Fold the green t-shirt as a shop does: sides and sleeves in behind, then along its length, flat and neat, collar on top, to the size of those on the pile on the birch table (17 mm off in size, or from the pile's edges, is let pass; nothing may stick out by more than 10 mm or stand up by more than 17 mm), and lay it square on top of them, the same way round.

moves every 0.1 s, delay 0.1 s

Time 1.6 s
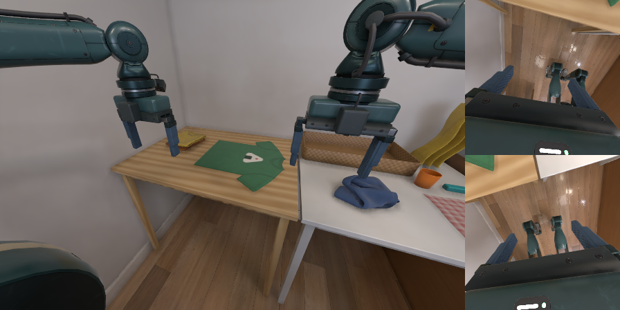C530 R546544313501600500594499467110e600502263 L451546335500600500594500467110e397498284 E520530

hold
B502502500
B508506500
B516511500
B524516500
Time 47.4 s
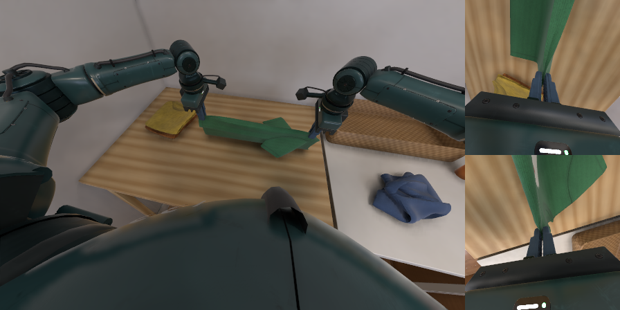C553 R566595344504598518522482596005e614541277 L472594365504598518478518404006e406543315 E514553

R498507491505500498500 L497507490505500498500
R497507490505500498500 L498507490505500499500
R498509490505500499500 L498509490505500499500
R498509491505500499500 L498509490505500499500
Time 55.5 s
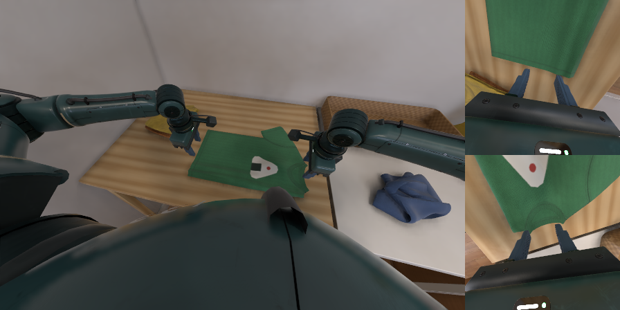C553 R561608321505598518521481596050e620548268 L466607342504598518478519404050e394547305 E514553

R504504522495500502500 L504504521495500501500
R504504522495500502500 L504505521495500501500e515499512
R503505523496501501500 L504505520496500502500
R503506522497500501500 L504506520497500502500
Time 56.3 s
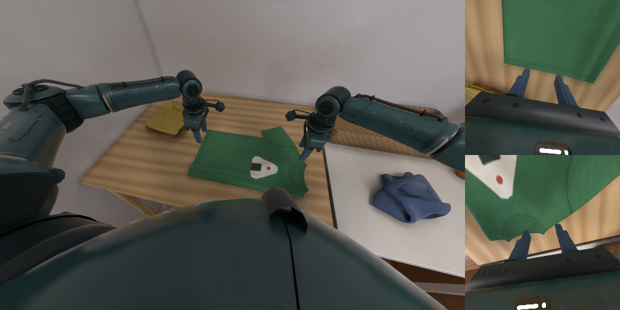C553 R563613341501600504522496597050e610550279 L469611360501600504478504403050e408549315 E514553

R502506515497500501500 L503506513498500500500
R502505512 L502506511498500501500
R501503507 L501503506
hold
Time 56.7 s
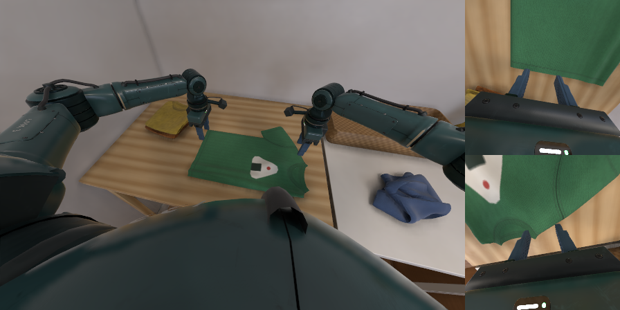C553 R564615347500600500522500598050e605551284 L471614366500600500478500402050e413550318 E514553

hold
hold
R501503500 L500503501
R501506500 L500506501
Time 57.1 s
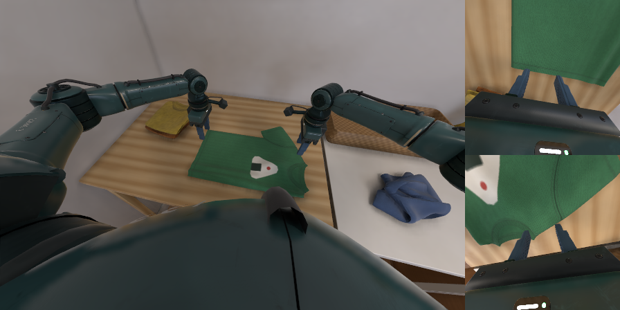C553 R564616348500600500522500598050e604551284 L471614366500600500478500402050e414551318 E514553

R501509500 L500509501
R500511501499499500500e497500502 L500511501500499499500
R500512500e497501502 L500513500
R501512500500499500500 L500513500500499500500
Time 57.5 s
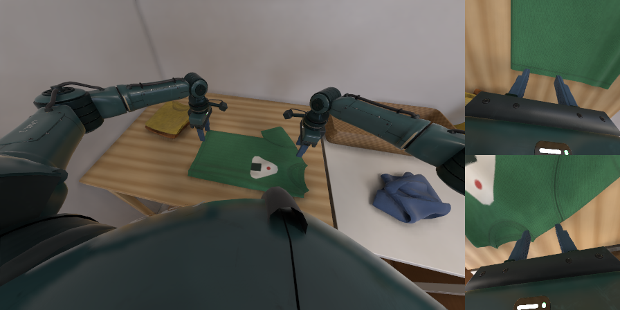C553 R564619348500600500521500598050e603552284 L471618367500600500479500402050e414552318 E514553

R501513500 L500512500
R501512501 L500512501
R500509500500499500500 L499510501500499500500
R500507500 L500507500
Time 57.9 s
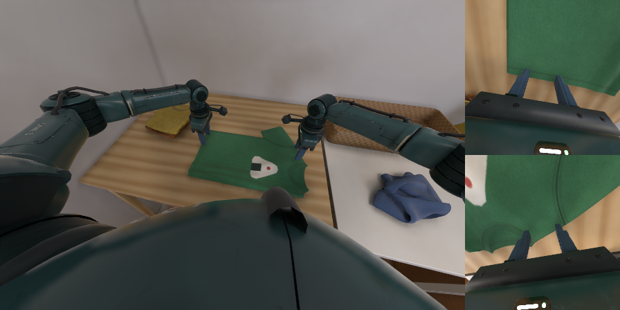C553 R565625348500600500520500598050e602554284 L471623367500600500480500402050e415555318 E514553

L500504500
hold
hold
R500500500
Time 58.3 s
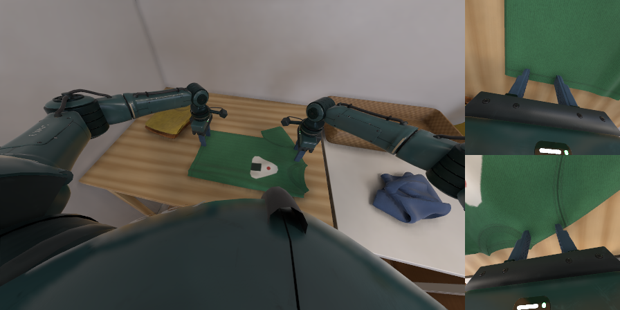C553 R565626348500600500520500598050e602555284 L471625367500600500480500402050e416556317 E514553

hold
R500502500 L500501500
R500503500 L500502500
R500503500 L500504500
R500503500 L500504500
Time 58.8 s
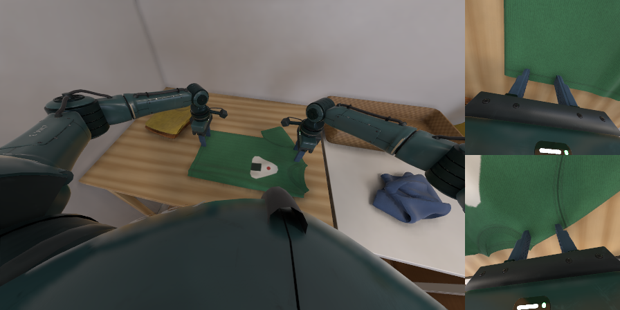C553 R565627348500600500520500598050e602556284 L471626367500600500480500402050e416556317 E514553

R500504500 L500504500
R500504500 L500504500
R500504500
L500504500500500500500
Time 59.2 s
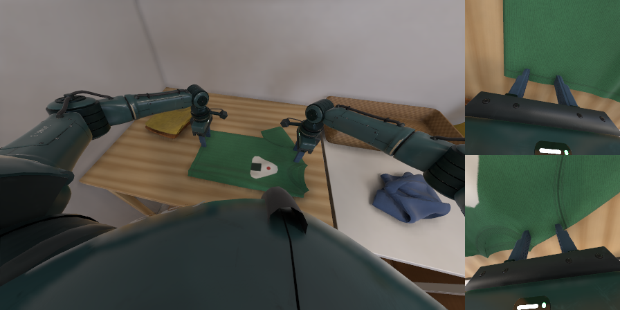C553 R565628348500600500519500598050e602556285 L471627367500600500480500402050e416556318 E514553

R500505500
hold
R500504500
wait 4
R500504499500500500495 L500504499500500500495
hold
R499504498499500500490 L500504498500500500493
R499504498499500500497 L499504498
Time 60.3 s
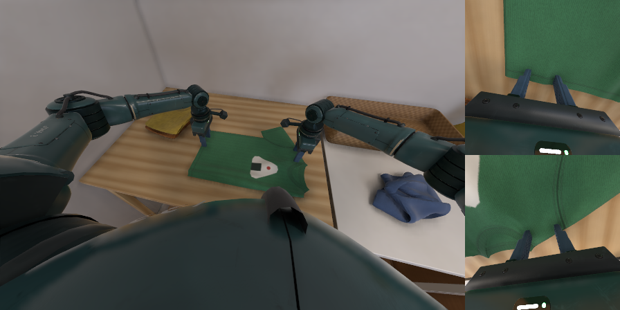C553 R565628348500600500519500598045e602556284 L471627367500600500480500402046e416556318 E514553

R500504498 L499504498500500500497
R500504497500500500500 L499504497
R500504497500500500492 L499504497499500500497
R500504497 L499504497
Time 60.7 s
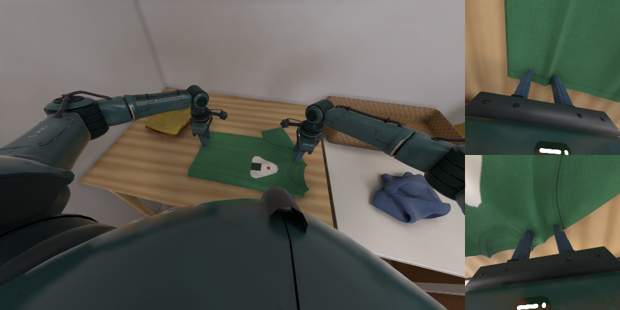C553 R565628347500600500519500598042e602556284 L471627366500600501480501402038e415556317 E514553

R500504497499500500492 L499504498500500500497
R500504497 L499504497
R500504497500500500497 L499505497500500500496
R500504497 L499505497
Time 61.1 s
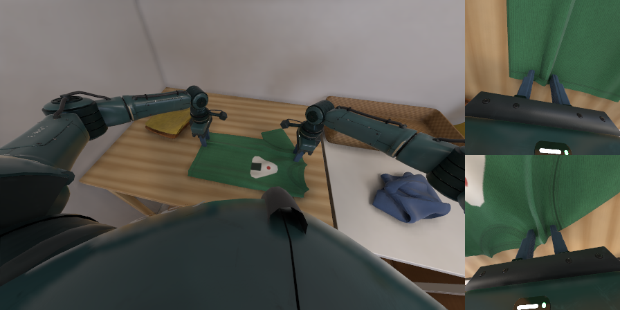C553 R564628347500600500519500598031e603556284 L470627365500600501480501402033e414556317 E514553

R500504497499500500497 L499504498499500500497
L499504497
R500504498500501500497 L499504497500500500497
R500504497
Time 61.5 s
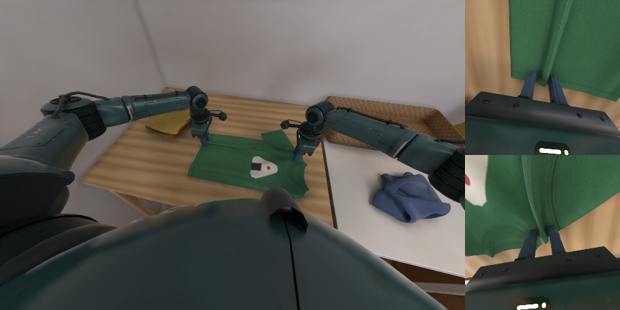C553 R564628346500600500519500598025e603556283 L470627365501600500480501402026e414556317 E514553

R500504497499500499497 L499505498499500500496
R500504497 L499504497
R500504497500500500496 L499504497500500501496
L499505497
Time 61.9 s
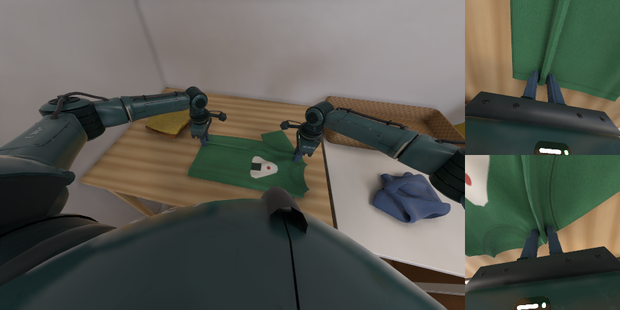C553 R564628345500600500520500598020e604556283 L470627364501600500480501402019e413556316 E514553

R501504497499500500497 L498504497499500500497
R500504497
R500504497499500500497 L499505498499500500496
R500504497 L499504497
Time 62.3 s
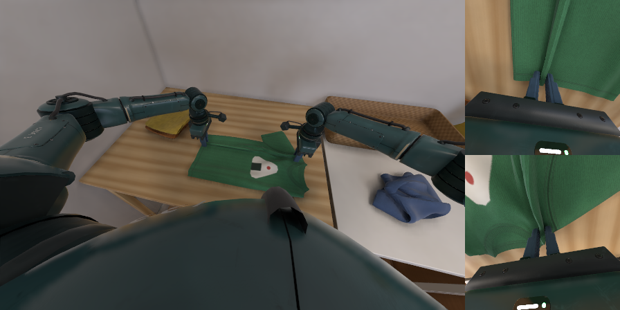C553 R564628344500600500520500598013e604556282 L470627363501600500480501402013e413556316 E514553

R500504497500500500497 L499504497500500500497
R500504497 L499505497
R501504498499500500497 L499504497
R501504498
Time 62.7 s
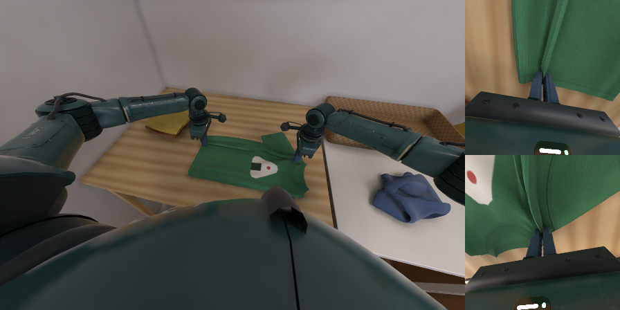C553 R564628343500600501520500598005e605557282 L470627362501600501480501402006e412556316 E514553

hold
L499505499
hold
L499504499
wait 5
L499505499
hold
L499504499
R501505499
hold
R501504499
L499505499
hold
hold
L499504499
hold
hold
hold
hold
L499505499
hold
L499504499
hold
hold
hold
L499505499
hold
L499504499
hold
hold
hold
L499505499
hold
L499504499
hold
hold
hold
L499505499
hold
L499504499
hold
hold
hold
hold
L499505499
hold
hold
L499504499
hold
hold
hold
R501502498500500499500 L499502498
R501499497 L498499498
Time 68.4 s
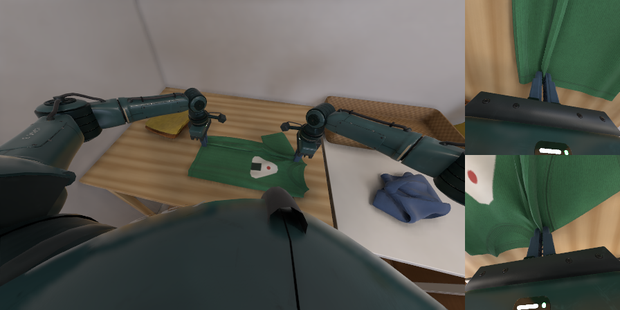C553 R564628343499600500519500598004e605557282 L470627362501600501480501402005e412556316 E514553

R501496497 L498496498
R500493498 L499493498
R500491498 L499490498
R500490498 L499490498499499501500
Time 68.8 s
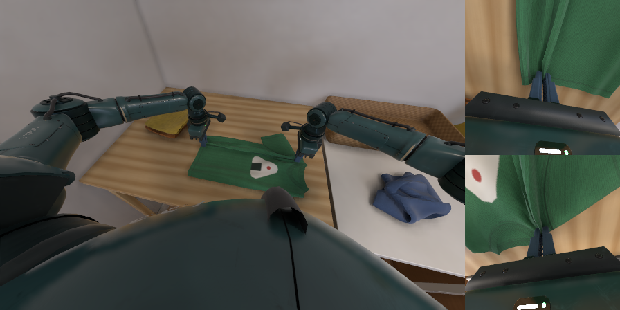C553 R564626342500600500519500598004e606556281 L469625361501600500480501402005e411556315 E514553

R500490497 L499490498
R500489496 L499489497
R499488496 L499488496
R499488496 L499488496
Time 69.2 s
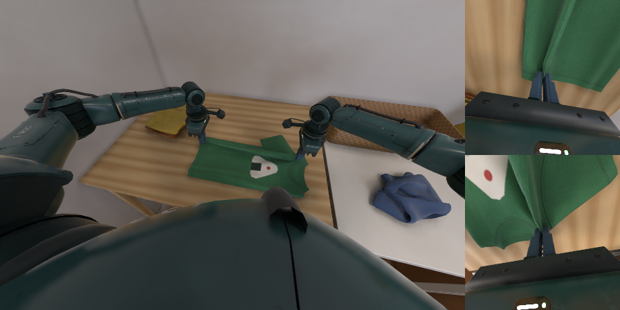C553 R564622340500600500519500598004e608554280 L469620360500600500481500402005e409554315 E514553

R499488495 L498488496
R499488494 L498488495499500500500
R499487494 L499487494
R499486494 L499486493
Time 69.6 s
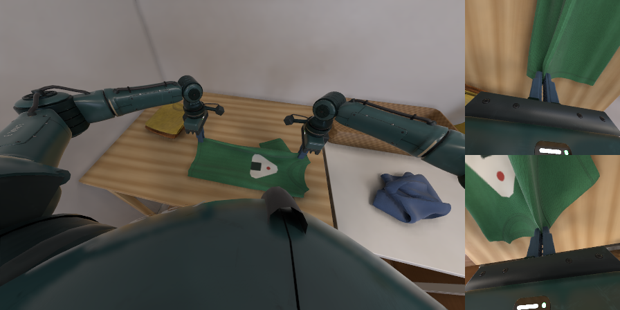C553 R563616338500600500519500598004e610552279 L468615357500600499481499402005e408552314 E514553

R498486492 L498486492
R498486491 L498486492
R498486491 L498486491
R498485491 L498485490
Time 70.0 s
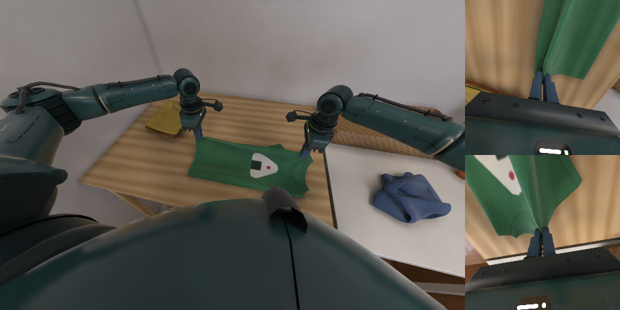C553 R562610335500600500519500598004e612549278 L468609354500600499481499402005e405549313 E514553

R498486490 L498485490
R498487488e505490497 L498486490
R497487488e505491497 L497487489e495493497
R497487489 L497488489e494491497
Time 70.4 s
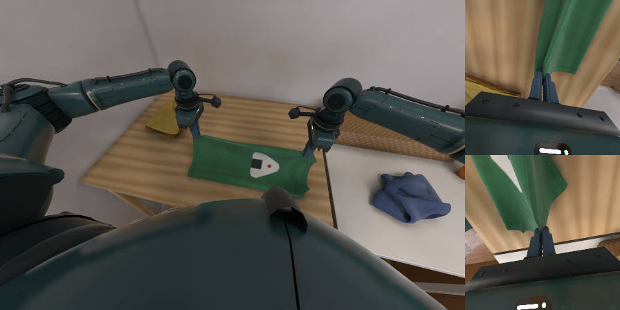C553 R562604330500600500520500598004e614546276 L467602350500600499481499402005e402547312 E514553

R498489489 L498489488
R498490488 L498489488
R497489488 L498489488
R497490488 L497490488
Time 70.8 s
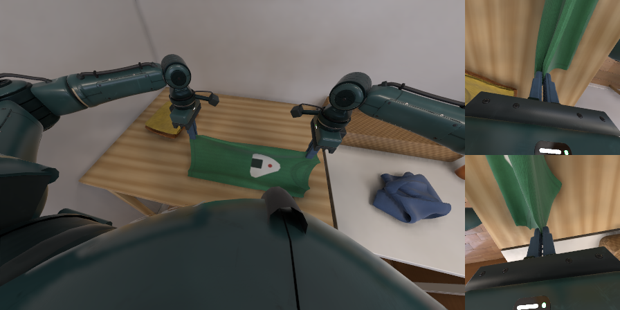C553 R561598325500600500520500598004e616544274 L466597344500600499481499402005e399544310 E514553

R497491487 L497491488
R497492487 L497491488
R497492488 L497492487
R497492488 L498492488
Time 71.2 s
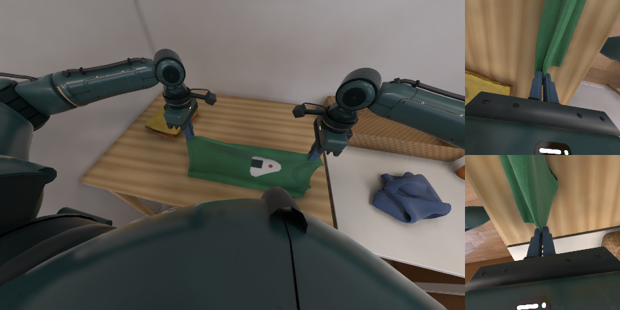C553 R559594320500600500520500598004e618542272 L465593339500600499481499402005e397543308 E514553

R498493488 L498493488
R498494488 L497494488
R497494489 L497494489
R497495489 L498494490
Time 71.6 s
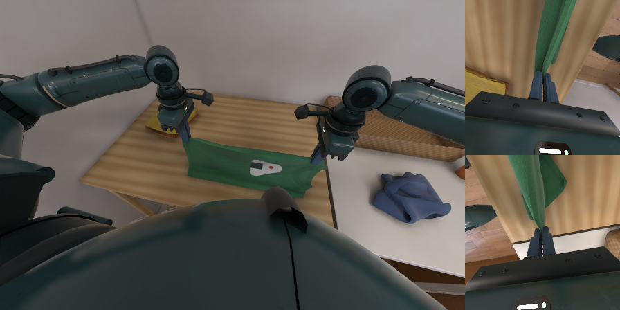C553 R558591314500600500520500598004e620541270 L464590334500600499481499402005e394542306 E514553

R498496490499500499500 L498495490
R498496490 L498496490
R498496491 L498497491
R499497492 L499497492
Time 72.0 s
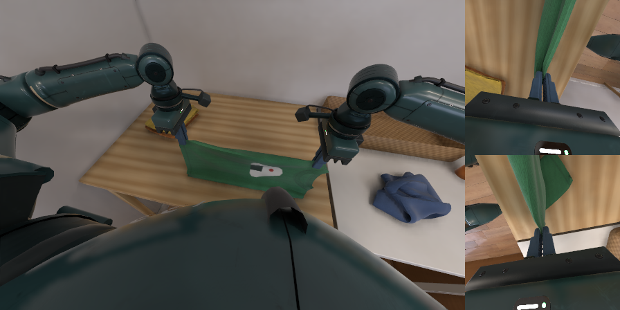C553 R557589310501600500520500598004e620540270 L463587329500600499481499402005e392541304 E514553

R499498493 L499497493
R498498494 L498498494
hold
R500499499
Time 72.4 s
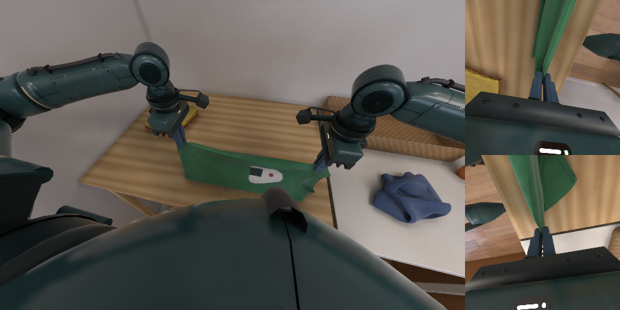C553 R557588307501600500520500598004e621540269 L462586326500600499481499402005e391540303 E514553

hold
hold
hold
hold
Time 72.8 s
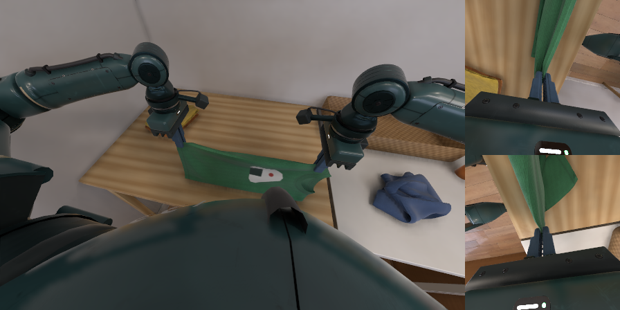C553 R557588306501600499520500598004e621540269 L462586326500600499481499402005e391540303 E514553

hold
hold
hold
hold
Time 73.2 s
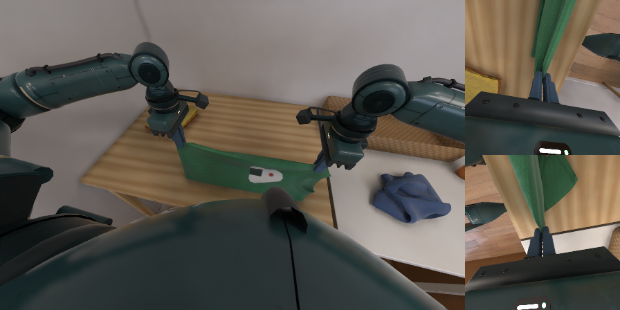C553 R557588306501600499520500598004e621540269 L462586326500600499481499402005e391540303 E514553

hold
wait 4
R500502500 L500502500
R500504501499500501500 L500503500499500500500
R501505501498500501500 L500505500498500501500
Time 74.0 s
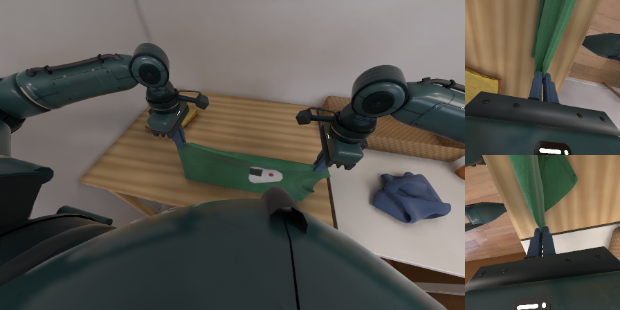C553 R557588306501600499520501598004e621540269 L462587326500600499481499402005e391540303 E514553

R501505501498500501500 L501506500498500501500
R500505502498500501500 L501506501498500500500
R500505502498500501500 L500505502498500500500
R501506503498500501500 L500505502498500501500
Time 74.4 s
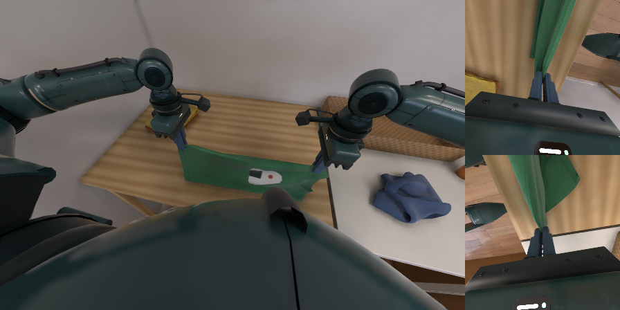C553 R557590307499600496520504598004e621541269 L462589326499600496481496402005e392541304 E514553

R501506503497500501500 L501506502498500501500
R501506504497500501500 L501506503497500501500
R501506505497500501500 L500506504497500501500
R501506506497500501500 L501506505497500501500
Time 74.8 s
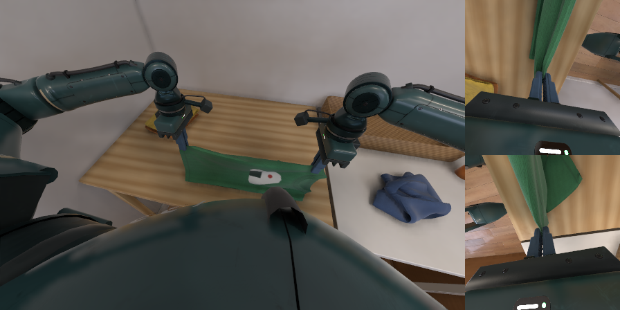C553 R557593309498600492520508598004e620543270 L463592327498600492481491402005e394543305 E514553

R501506506497500501500 L501507506497500500500
R502506507497500501500e496498505 L501507507496500500500
R502506507496500501500e496499505 L502506508496500501500
R502506508496500501500 L502506508496500501500
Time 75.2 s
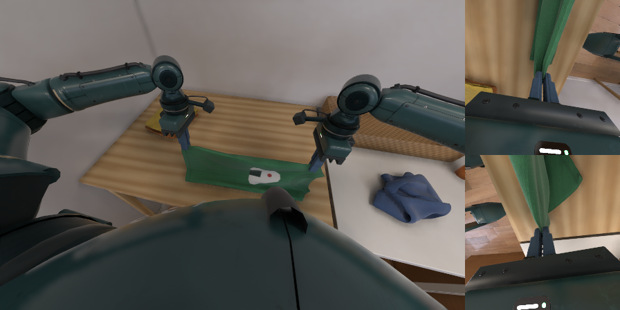C553 R558596312496599487520514597004e619543271 L463595330497599486481486403005e396544307 E514553

R502508508496500501500 L502507508497500501500
R502508507496500500500 L501508508497500501500
R501508507496500501500 L501508508496500501500
R501508507497500501500 L501509507496500501500
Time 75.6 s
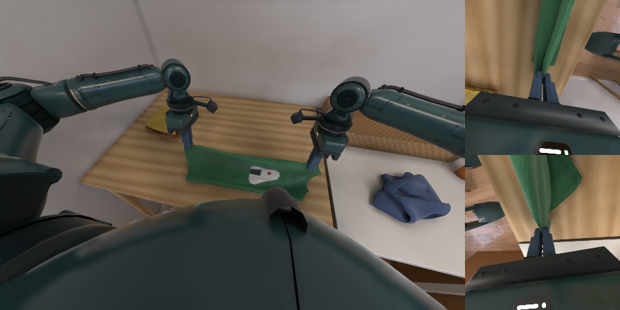C553 R558599315495598480519520596004e617545274 L464598334496598481481480404005e399546309 E514553

R502508507497500501500 L502509507496500501500
R502508508496500501500 L502509507496500501500
R502509508496500501500 L501509507496500501500
R501509507496500501500 L501509508496500501500
